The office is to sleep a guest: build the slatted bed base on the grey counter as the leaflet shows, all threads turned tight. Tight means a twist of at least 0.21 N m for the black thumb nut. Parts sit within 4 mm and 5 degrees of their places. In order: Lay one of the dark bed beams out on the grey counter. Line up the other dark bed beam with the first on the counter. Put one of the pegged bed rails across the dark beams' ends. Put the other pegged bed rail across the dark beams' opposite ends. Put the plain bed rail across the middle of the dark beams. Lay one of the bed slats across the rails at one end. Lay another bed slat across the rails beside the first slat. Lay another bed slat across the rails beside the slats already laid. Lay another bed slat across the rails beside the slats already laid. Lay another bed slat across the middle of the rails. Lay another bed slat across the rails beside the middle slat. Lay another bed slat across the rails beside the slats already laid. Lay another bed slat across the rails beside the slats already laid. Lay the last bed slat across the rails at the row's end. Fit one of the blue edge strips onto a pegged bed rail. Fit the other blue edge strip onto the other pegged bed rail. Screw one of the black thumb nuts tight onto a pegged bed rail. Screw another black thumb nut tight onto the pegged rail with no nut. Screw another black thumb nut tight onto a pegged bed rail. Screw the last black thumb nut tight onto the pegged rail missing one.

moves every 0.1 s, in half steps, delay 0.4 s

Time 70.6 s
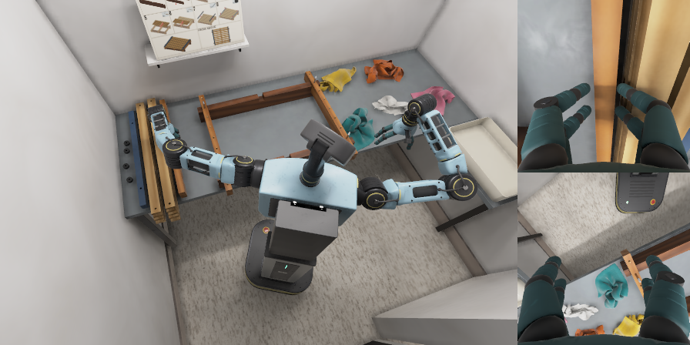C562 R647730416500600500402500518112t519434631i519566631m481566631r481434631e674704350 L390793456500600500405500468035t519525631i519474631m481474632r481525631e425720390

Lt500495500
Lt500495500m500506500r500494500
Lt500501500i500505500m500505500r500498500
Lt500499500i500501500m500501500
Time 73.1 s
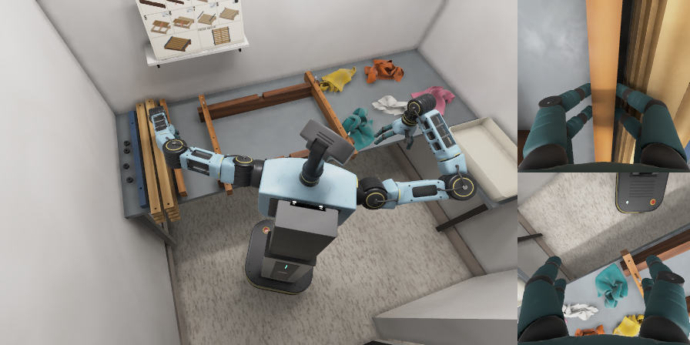C562 R647730416500600500402500518112t519434631i519566631m481566631r481434631e674704350 L390794456500600500405500468023t519519630i519480631m481480631r481520630e425719390

L605398515
L609402515
L615408516498500498500
L622416517
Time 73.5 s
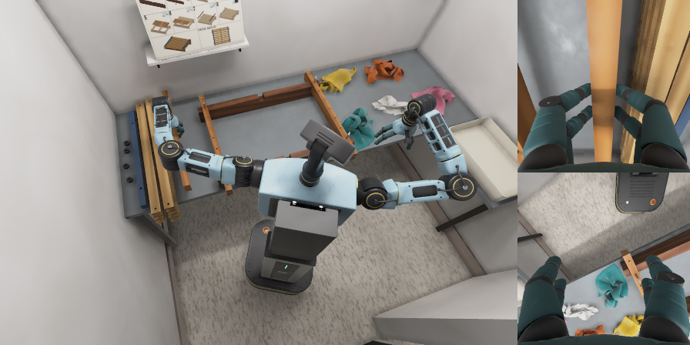C562 R647730415500600500402500518112t519434631i519566631m481566631r481434631e674704350 L400777457500600500405500468023t519519630i519480631m481480631r481520630e423715384

L626426518
L632438521
L637454523
Re500502500 L641472524e523512563
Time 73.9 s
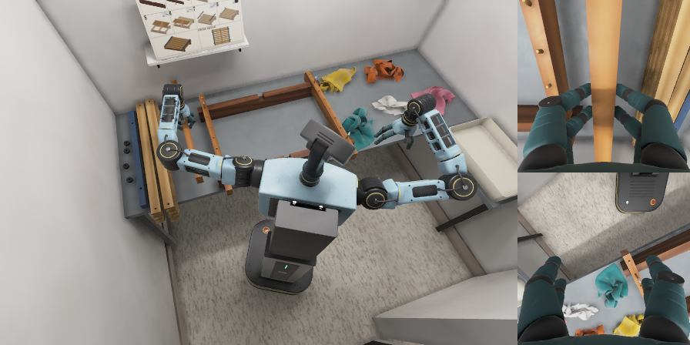C562 R647730416500600500402500518112t519434631i519566631m481566631r481434631e674704350 L417761460500600500405500468023t519519630i519480631m481480631r481520630e423713384

L643488524
L643500524t500477490i500536479
L643506524
L643512522500502498500
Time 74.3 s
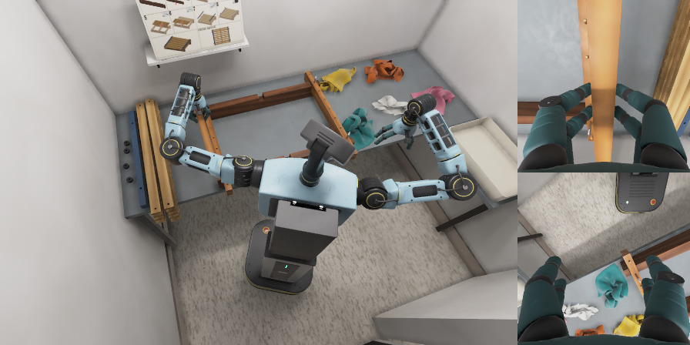C562 R647730416500600500402500518112t519434631i519566631m481566631r481434631e674704350 L437751464500600499405499468023t519519630i519480631m481480631r481520630e425716391

L643514522
L641516522
L641520522500500498500
L639524522500500498500
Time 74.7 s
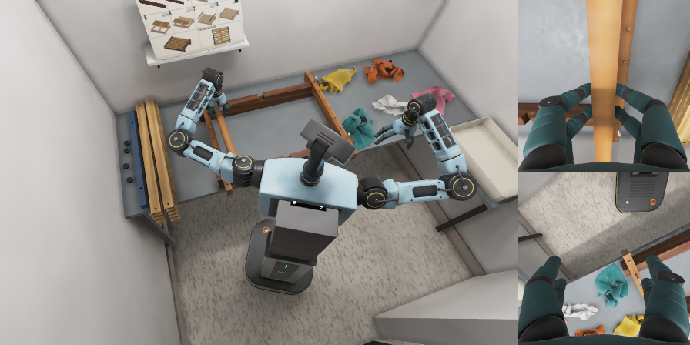C562 R647730416500600500402500518112t519434631i519566631m481566631r481434631e674704350 L460751469500600499405499468023t519519630i519480631m481480631r481520630e430718402

L639528522e579518571
L636532521e582516565
L636536521e587516560
L632538519e591512556
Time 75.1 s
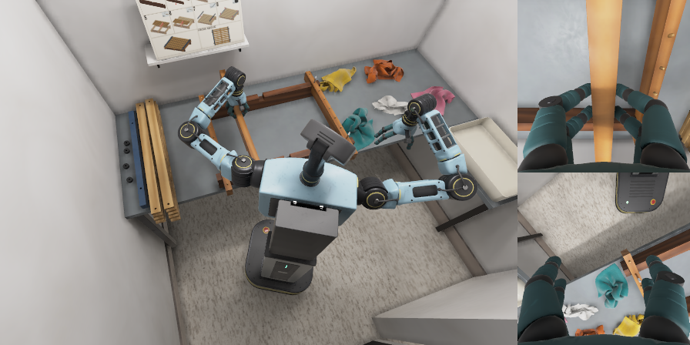C562 R647730416500600500402500518112t519434631i519566631m481566631r481434631e674704350 L482754473500600499405499469023t519519630i519480631m481480631r481520630e439721415

L626540520
L608536517
L583530512500500498500
L551524507
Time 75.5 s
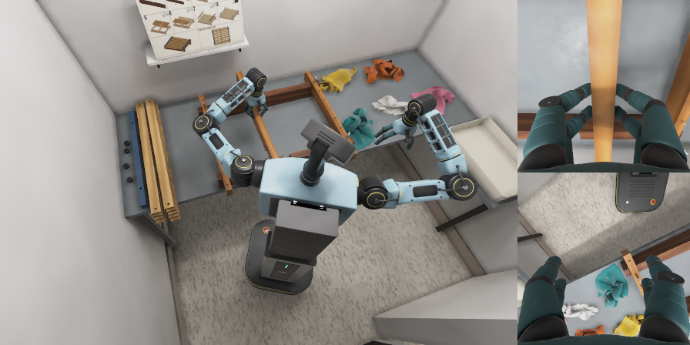C562 R647730416500600500402500518112t519434631i519566631m481566631r481434631e674704350 L505760477500600498405499468023t519520630i519480631m481480631r481520630e452724426

L523520503
L506514499
L500508498
hold
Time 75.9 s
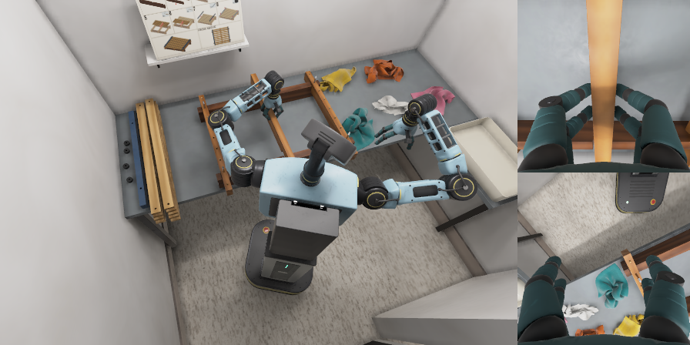C562 R648730416500600500402500518112t519434631i519566631m481566631r481434631e674704350 L522766480500600498405499469023t519520630i519480631m481480631r481520630e466727433

hold
hold
Lm500537478r500465481
hold
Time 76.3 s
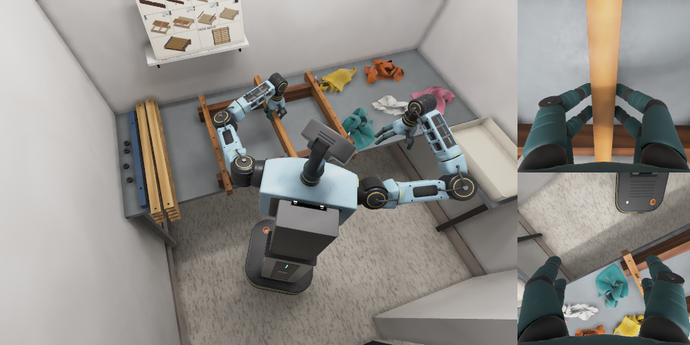C562 R648730416500600500402500518112t519434631i519566631m481566631r481434631e674704350 L526770481501600497405500468023t519519630i519480631m481480631r481520630e468728434

hold
hold
L498496498
L495498497
L493498497
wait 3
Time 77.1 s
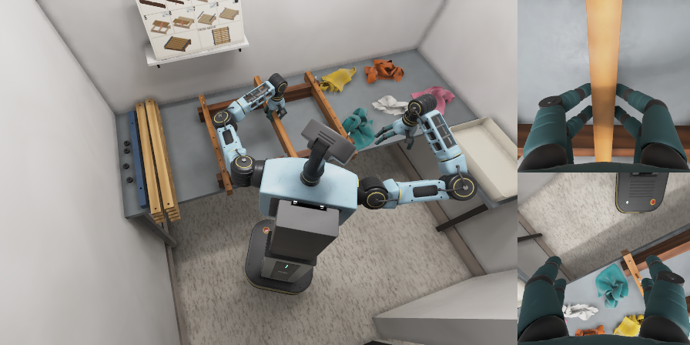C562 R648730416500600500402500518112t519434631i519566631m481566631r481434631e674704350 L526770481501600498405500468023t519520630i519480631m481480631r481520630e468728433

hold
L497494496502502498500
L495494497
hold
L495496497
L497498496
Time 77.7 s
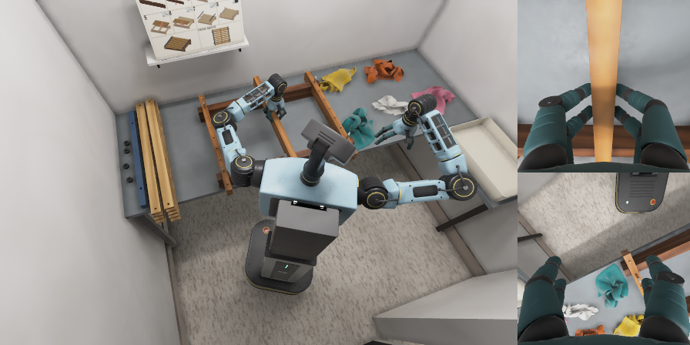C562 R648730416500600500402500518112t519434631i519566631m481566631r481434631e674704350 L526771481501600498405500468023t519520630i519480631m481480631r481520630e467728433

hold
hold
hold
L500496498t500478491i500537478
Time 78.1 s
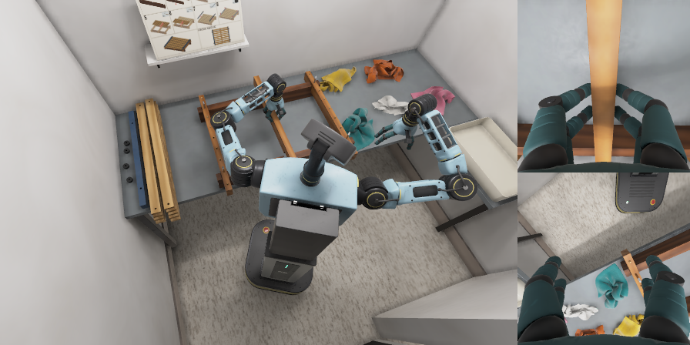C562 R648730416500600500402500518112t519434631i519566631m481566631r481434631e674704350 L525771481502600498405501469023t519520630i519480631m481480631r481520630e467728433

L500498498
L500504498
L500508498
L500514498
L498516498
L497518496
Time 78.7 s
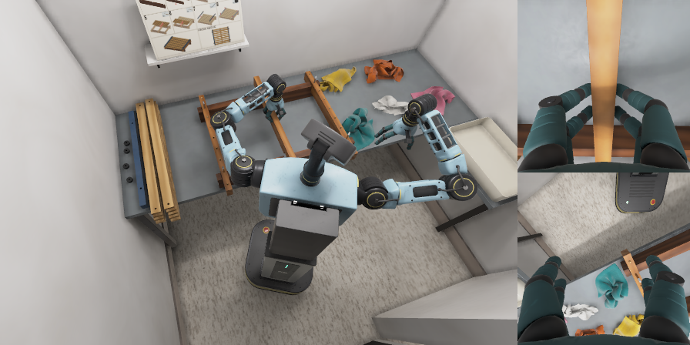C562 R648730416500600500402500518112t519434631i519566631m481566631r481434631e674704350 L526771481502600498405501469023t519520630i519480631m481480631r481520630e467729433

L497516496
L499512496
L500508498
L500508498
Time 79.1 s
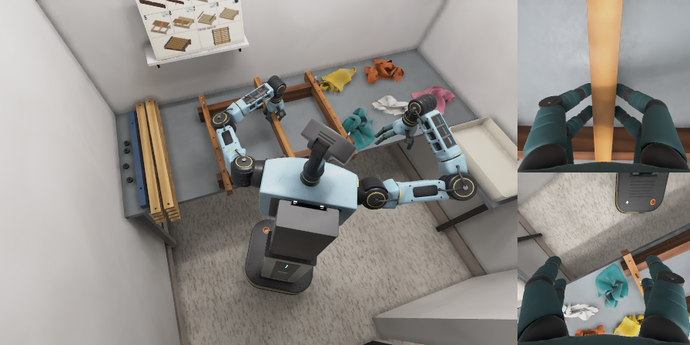C562 R648730416500600500402500518112t519434631i519566631m481566631r481434631e674704350 L526774481502600498405501469023t519520630i519480631m481480631r481520630e467730433

L498508498
L498508498
L500508498
L500508498
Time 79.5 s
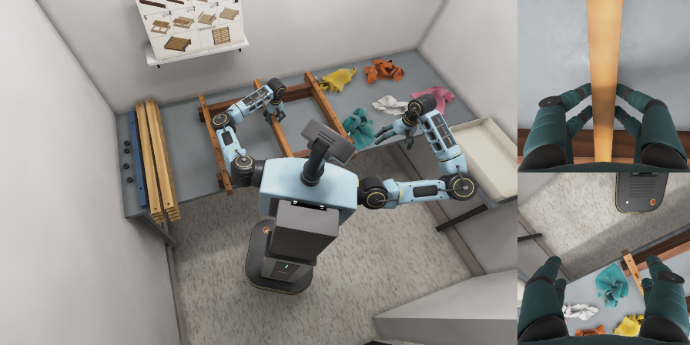C562 R648730416500600500402500518112t519434631i519566631m481566631r481434631e674704350 L526776481502600498405501469023t519520630i519480631m481480631r481520630e466731432

L499508496
L499508496
L499508496
L500508498
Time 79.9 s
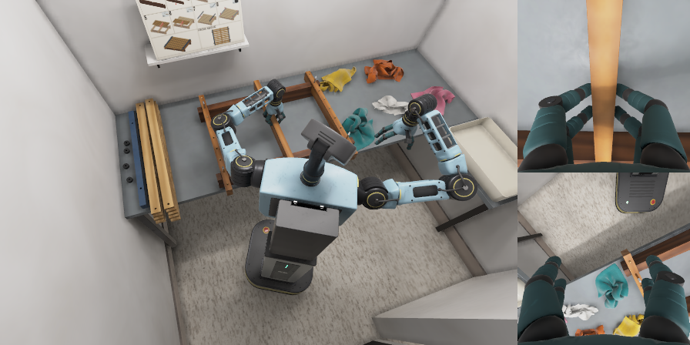C562 R648730416500600500402500518112t519434631i519566631m481566631r481434631e674704350 L526779481502600498405501469023t519520630i519480630m481480631r481520630e467732432

L498508498
L498508498
L498508498
hold
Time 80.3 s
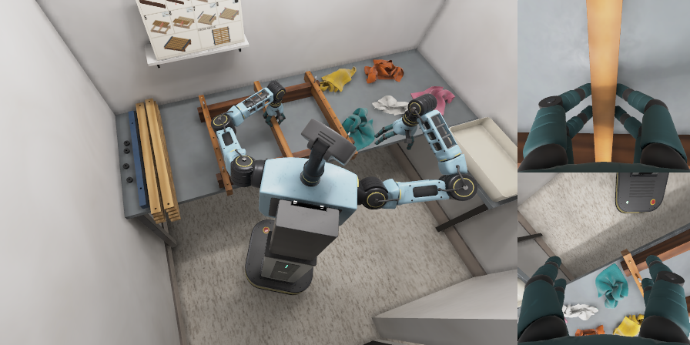C562 R648730416500600500402500518112t519434631i519566631m481566631r481434631e674704350 L526781481502600498405501469023t519520630i519480630m481480631r481520630e467733432

hold
L499498496
hold
hold
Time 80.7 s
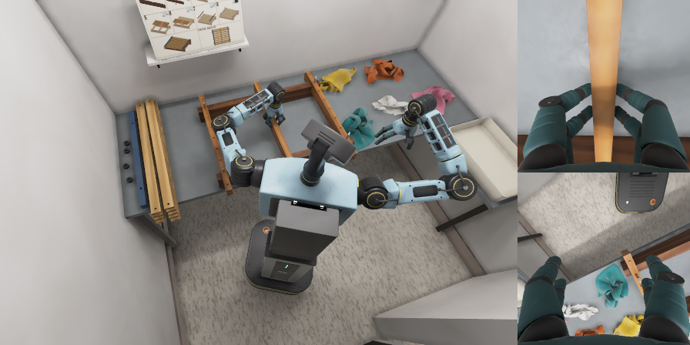C562 R648730416500600500402500518112t519434631i519566631m481566631r481434631e674704350 L526783481502600498405501469023t519520630i519480630m481480631r481520630e467733432

hold
L497502496502500500500
L497510496504500499500t500483494i500529486m500529485r500472488
L497510496t500494498i500510496m500511496r500490497
L497506496504500499500t500501500i500499500m500499500r500501500
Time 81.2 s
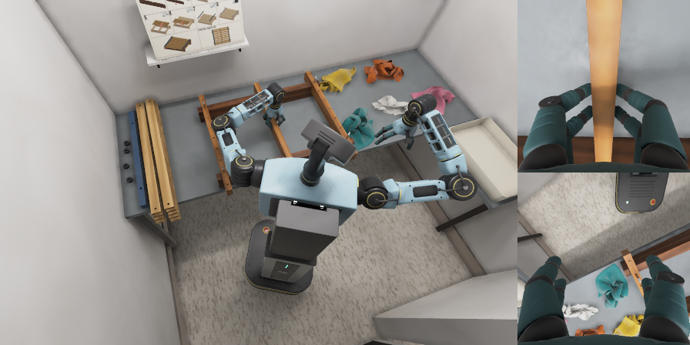C562 R648730416500600500402500518112t519434631i519566631m481566631r481434631e674704350 L526783481502600498405501469023t519520630i519480630m481480631r481520630e467734432

Lt500503500i500497500m500497500r500503500
Lt500505500i500496500m500496500r500505500
Lt500506500i500495500m500494500r500506500
Li500495500
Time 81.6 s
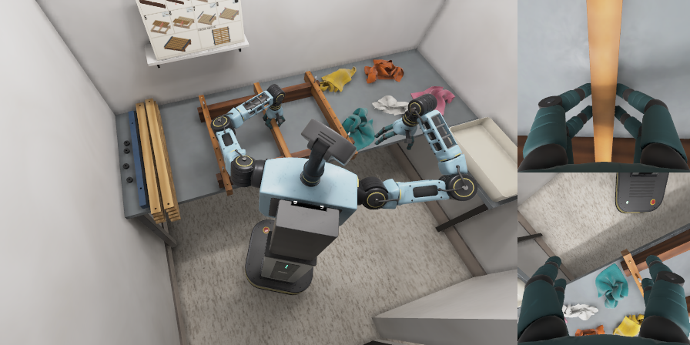C562 R648730415500600500402500518112t519434631i519566631m481566631r481434631e674704350 L526785481502600500405502469025t519520630i519479631m481479631r481521631e466734431

Li500497500m500497500
Lr500501500
hold
hold
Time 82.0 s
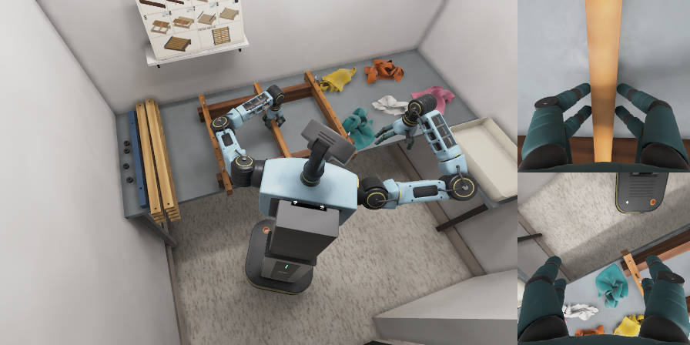C562 R648730416500600500402500518112t519434631i519566631m481566631r481434631e674704350 L526785480502600501405502469036t519526630i519475631m481474631r481526631e466734431

L500474498
L498450498
L491432495
L478430489
L450434475
L422442461t500507500i500493500m500493500r500507500e431474472
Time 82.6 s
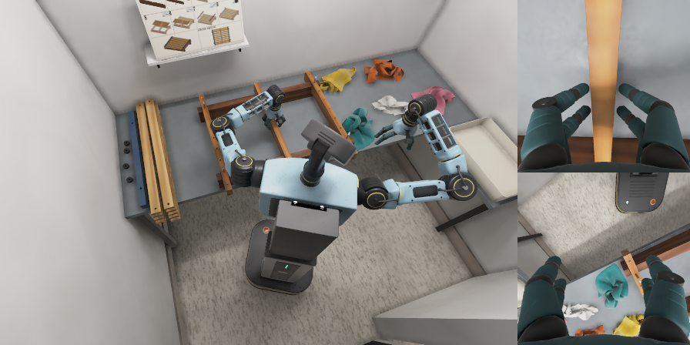C562 R648730416500600500402500518112t519434631i519566631m481566631r481434631e674704350 L526785480502600501405502469039t519528630i519473631m481472631r481528631e466734431

L394456449498500502500i500492500e408478453
L378468439e398478438
L371482436m500497500e394480422
L369490434m500498500r500502500
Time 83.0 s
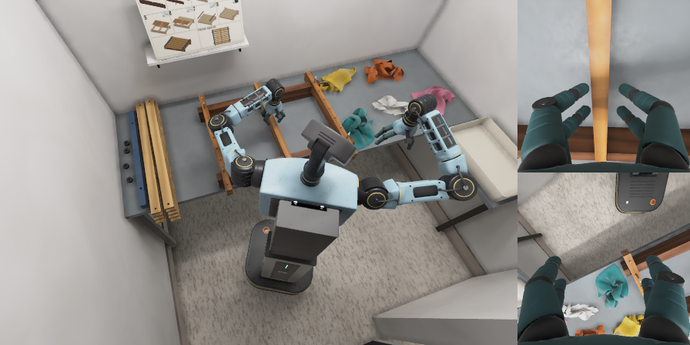C562 R648730416500600500402500518112t519434631i519566631m481566631r481434631e674704350 L523774479502600501405502469039t519528630i519473631m481472631r481528631e463731431

L369496434
L367500432
L369502432
L369504432
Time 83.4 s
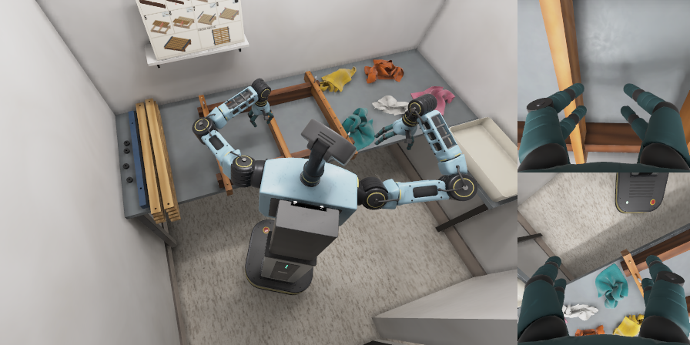C562 R648730415500600500402500518112t519434631i519566631m481566631r481434631e674704350 L508768472502600501405502469053t519534630i519466631m481466631r481534631e447727422

L369506432
L369508432
L369510434
L371510434
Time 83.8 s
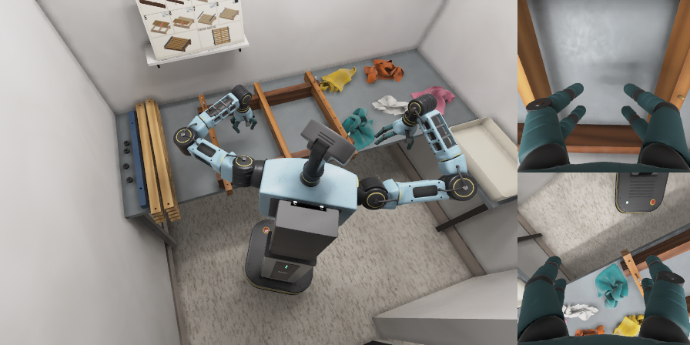C562 R647730416500600500402500518112t519434631i519566631m481566631r481434631e674704350 L487767462502600501405502469054t519535630i519465631m481465631r481535631e431722404

L371510432
L373512431e501458393
L373514431
L375514431
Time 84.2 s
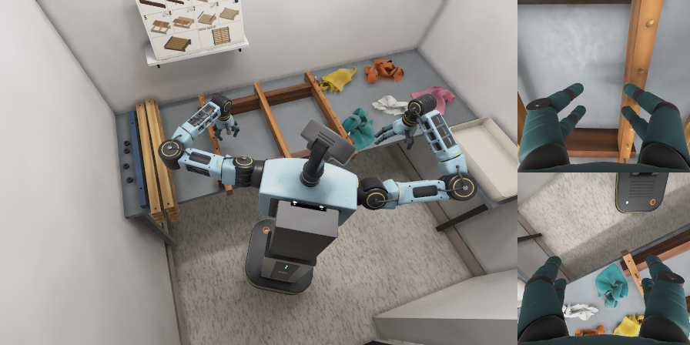C562 R647730415500600500402500518112t519434631i519566631m481566631r481434631e674704350 L463769449502600501405502469054t519535630i519465631m481465631r481535631e423714383

L375516429
L375516429498498502500
L374518427
L376518427
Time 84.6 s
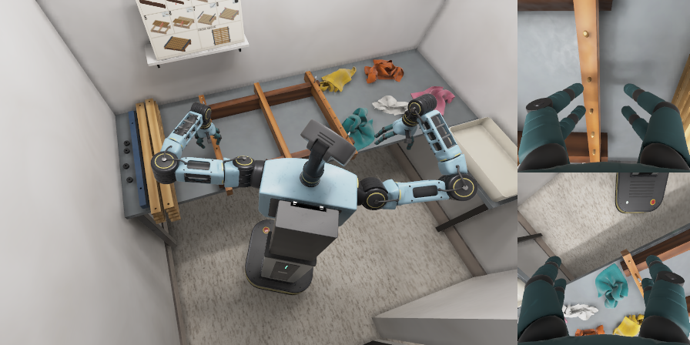C562 R647730415500600500402500518112t519434631i519566631m481566631r481434631e674704350 L443771439502600501405502469054t519535630i519465631m481465631r481535631e423706365

L376518427
L376518427
L376520427e506508475
L376520427
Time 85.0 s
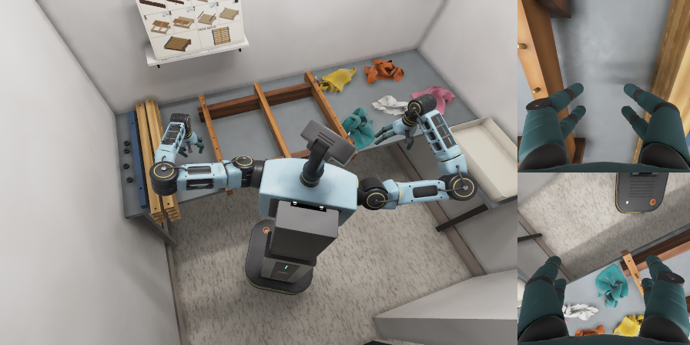C562 R647730416500600500402500518112t519434631i519566631m481566631r481434631e674704350 L422774428502600500405502469054t519535630i519465631m481465631r481535631e425701353

L381520428
L385518430
L400516440499500504500
L422512453
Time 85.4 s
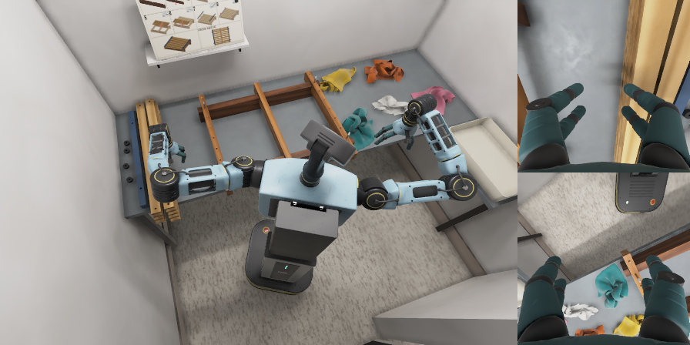C562 R647730415500600500402500518112t519434631i519566631m481566631r481434631e674704350 L405776417502600500405502469054t519535630i519465631m481465631r481535631e427701347

L451508471
hold
hold
hold
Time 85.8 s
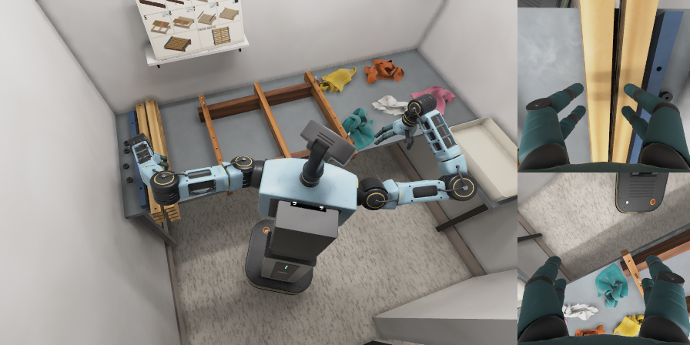C562 R647730415500600500402500518112t519434631i519566631m481566631r481434631e674704350 L383780405502600500405502469054t519535630i519465631m481465631r481535631e427703346

hold
hold
hold
L502498500
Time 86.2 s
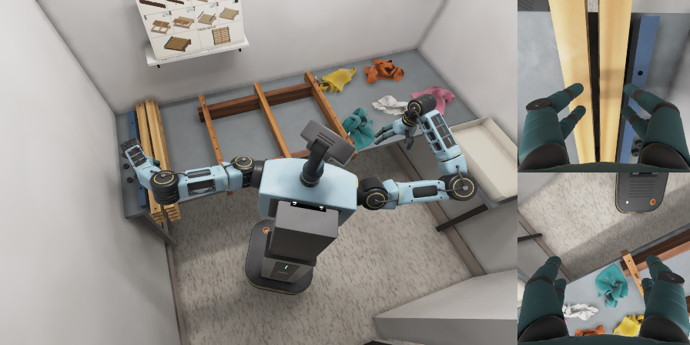C562 R647730415500600500402500518112t519434631i519566631m481566631r481434631e674704350 L377781401500600500405500469054t519535630i519465631m481465631r481535631e427704347

L502498502
hold
hold
L502500500
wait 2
B504501500
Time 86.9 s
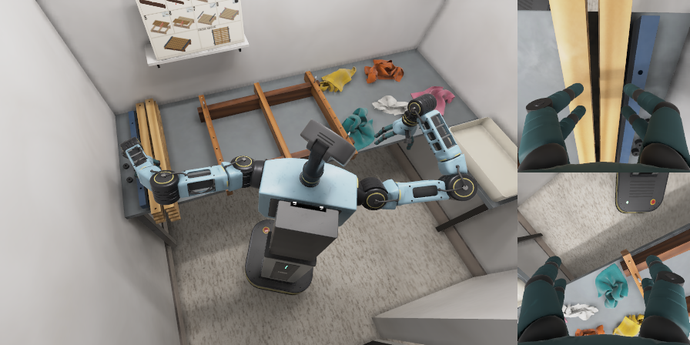C562 R647730415500600500402500518112t519434631i519566631m481566631r481434631e674704350 L377781401500600499405500469054t519535630i519465631m481465631r481535631e427704347

B513502500
B527505500
L501500506500500500500 B541507501
B551509501
B556510501
B556510500
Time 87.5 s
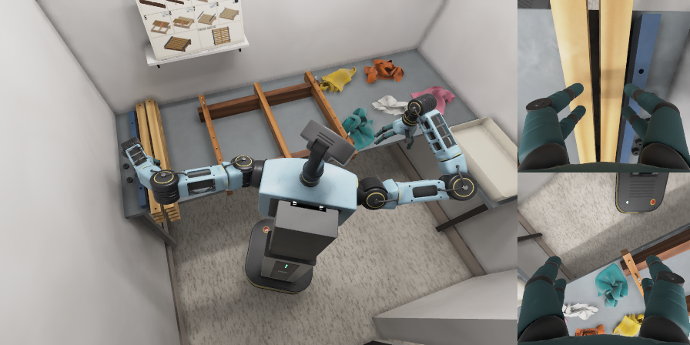C562 R647730416500600500402500518112t519434631i519566631m481566631r481434631e674704352 L377781402500600500405500469054t519535630i519465631m481465631r481535631e427704349

B552509501
L501498494 B543507501
B530505501
B516503500
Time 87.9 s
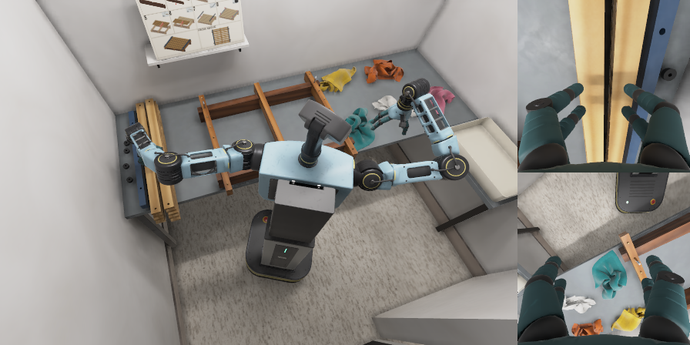C562 R647730438500600500402500518112t519434631i519566631m481566631r481434631e674704372 L377781423500600500405500469054t519535630i519465631m481465631r481535631e427704369

hold
hold
hold
hold
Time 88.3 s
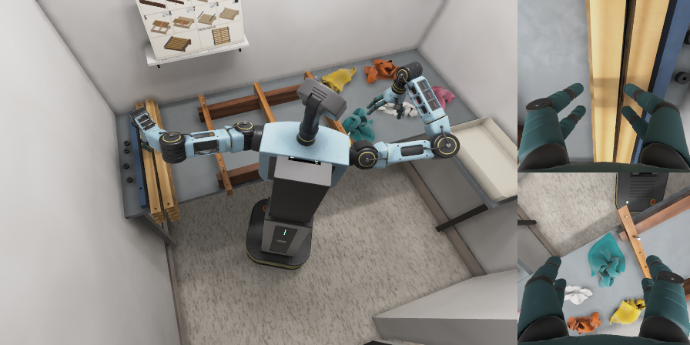C562 R647730458500600500402500517112t519434631i519566631m481566631r481434631e674704391 L377782442500600499405500468054t519535630i519465631m481465631r481535631e427704387

hold
hold
hold
hold
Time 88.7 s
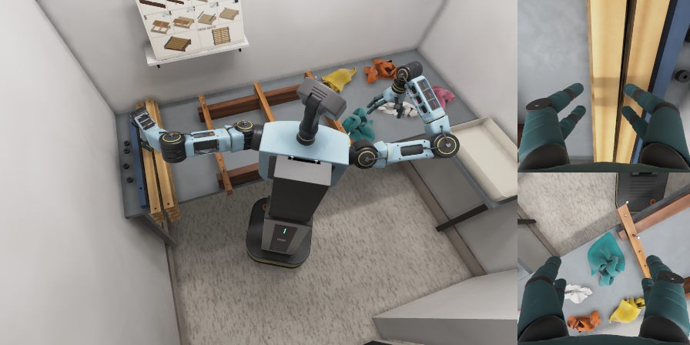C562 R647730457500600500402500517112t519434631i519566631m481566631r481434631e674704392 L377781442500600500405500468054t519535630i519465631m481465631r481535631e427704388

L499490492
L497486490
L496492486
L496506486
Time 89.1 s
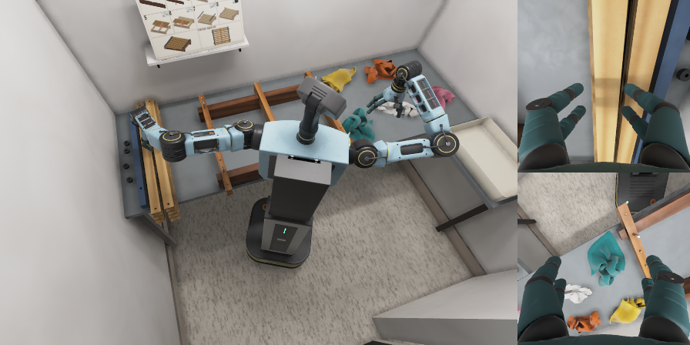C562 R647730458500600500402500517112t519434631i519566631m481566631r481434631e674704392 L377781443500600500405500468054t519535630i519465631m481465631r481535631e427704388

L498516488
L499520494
L500516498
L502512498
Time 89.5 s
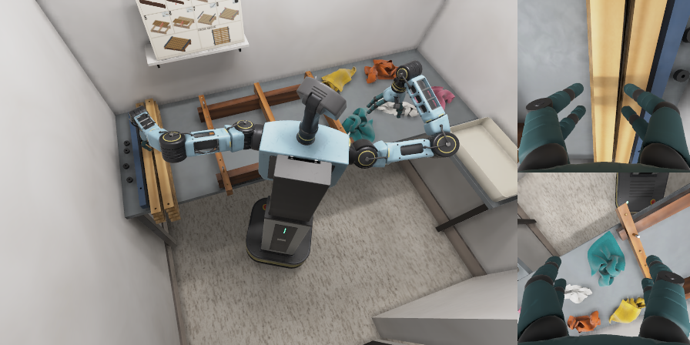C562 R647730458500600500402500517112t519434631i519566631m481566631r481434631e674704392 L377780441500600500405500468054t519535630i519465631m481465631r481535631e427704388

L502506498
hold
hold
L502514498
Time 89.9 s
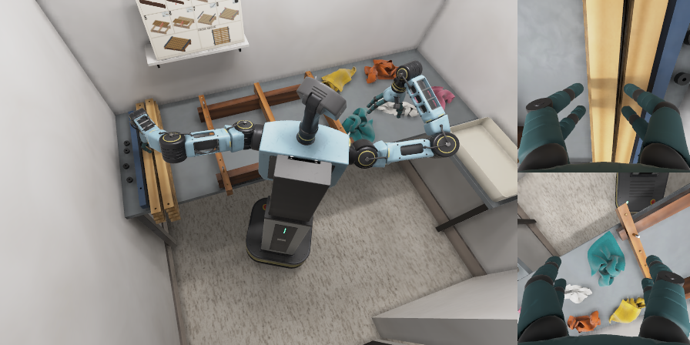C562 R647730458500600500402500517112t519434631i519566631m481566631r481434631e674704392 L376783440500600500405500468054t519535630i519465631m481465631r481535631e427705388

L502528498
L502540498
L499542496
L500530498
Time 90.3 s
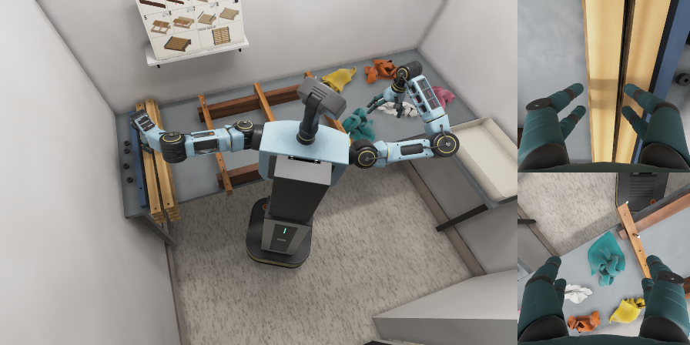C562 R647730458500600500402500517112t519434631i519566631m481566631r481434631e674704392 L377784440500600500405500468054t519535630i519465631m481465631r481535631e427705388

hold
hold
L502500498t500495500i500506500m500505500r500495500
Li500510500
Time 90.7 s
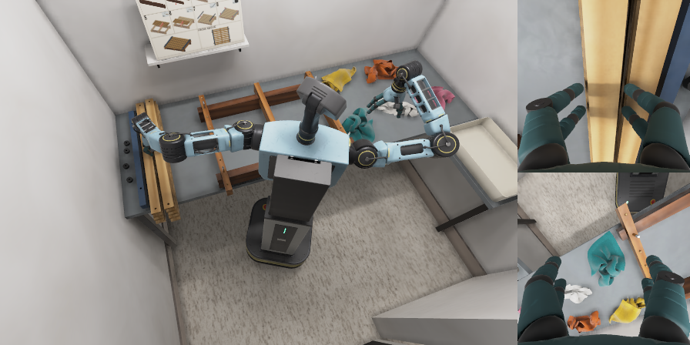C562 R647730458500600500402500517112t519434631i519566631m481566631r481434631e674704392 L376790440500600500405500468054t519535630i519465631m481465631r481535631e426706389

Li500505500m500505500r500495500
Lt500496500i500505500m500505500r500495500
Lt500496500i500499500m500505500r500495500
Lt500500501i500501500m500502500r500499500
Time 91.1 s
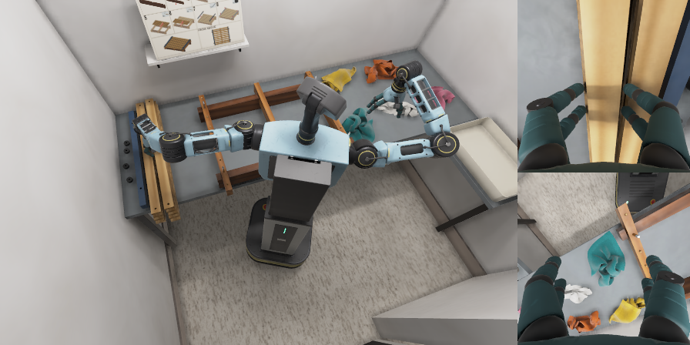C562 R647730458500600500402500517112t519434631i519566631m481566631r481434631e674704392 L377791440500600500405500468049t519532630i519467631m481467631r481533631e426707389

Lt500490498i500518496m500517496r500483496
Lt500478493i500535486m500534487r500467487
Lt500471488i500544477m500543478r500457478
Lt500473489i500540480m500540480r500460480
Lt500476491i500538482m500537482r500463483
Lt500477492i500536484m500536484r500465485
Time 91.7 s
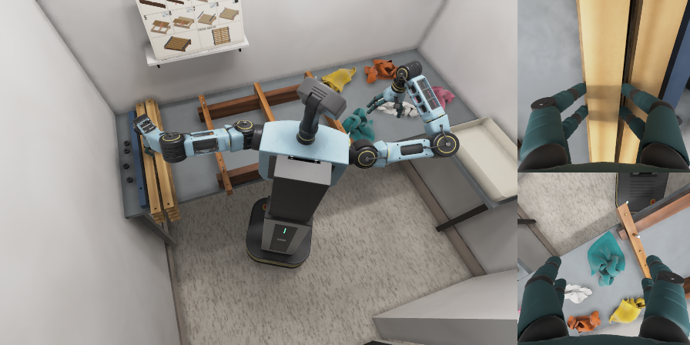C562 R647730458500600500402500517112t519434631i519566631m481566631r481434631e674704392 L377791440500600500405500468041t519529631i519472631m481472631r481529631e426707389

Lt500478493i500535485m500535485r500466486
Lt500479493i500534485m500534485
Li500534486m500533486r500467487
L504486499500498500500i500533486r500468487
L508462503500496500500
L525436508500492500500
L551414517500484500500
L578402523500476500500
L598402532500470500500
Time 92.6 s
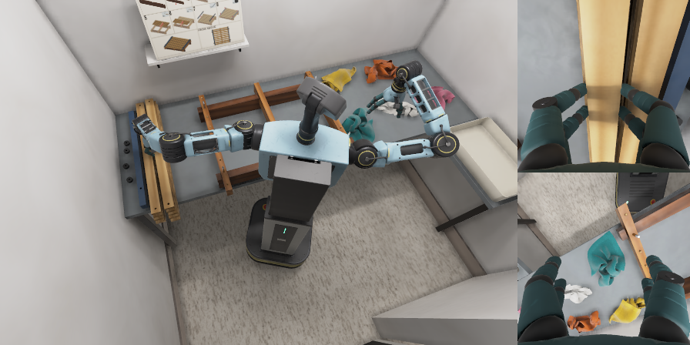C562 R647730458500600500402500517112t519434631i519566631m481566631r481434631e674704392 L377791440500600500405500468039t519527630i519473631m481473631r481527631e426707389

L609408539500466500500
L613418544500462500500
L617428552502462500500
L619438558502460500500
